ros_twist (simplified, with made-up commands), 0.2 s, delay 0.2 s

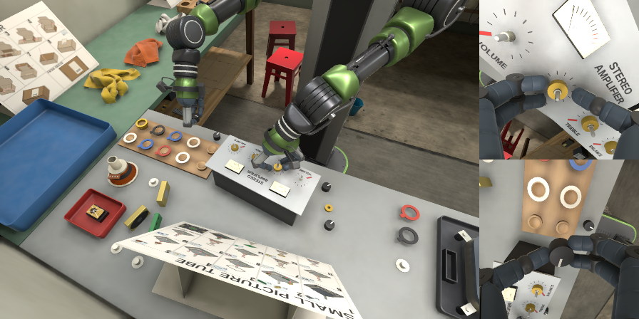R 483 -229 165, 0 0 -100, -90 -43 0, 17, tips 0 -17 129, 12 17 130, -12 17 130. L 482 45 118, 0 0 -100, 73 -68 0, 26, tips 0 22 129, 12 -21 131, -12 -21 131. Base. Camera 853 185 703, -48 -34 -81, -54 84 -4

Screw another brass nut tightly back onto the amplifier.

right_twist: {linear: {x: 0.000, y: 0.000, z: 0.000}, angular: {x: 0.00, y: 0.00, z: 0.00}}
right_gripper: {position: 0.002}
right_thumb: {thumb_x: 0.000, thumb_y: 0.000, thumb_z: 0.000}
right_index: {index_x: 0.000, index_y: 0.000, index_z: 0.000}
right_middle: {middle_x: 0.000, middle_y: 0.000, middle_z: 0.000}
left_twist: {linear: {x: 0.003, y: 0.002, z: 0.002}, angular: {x: 0.00, y: 0.00, z: -0.10}}
left_gripper: {position: 0.015}
left_thumb: {thumb_x: 0.000, thumb_y: -0.007, thumb_z: 0.000}
left_index: {index_x: 0.000, index_y: 0.012, index_z: 0.000}
left_middle: {middle_x: 0.000, middle_y: 0.012, middle_z: 0.000}
cmd_vel: {linear: {x: 0.000, y: 0.000}, angular: {z: 0.00}}
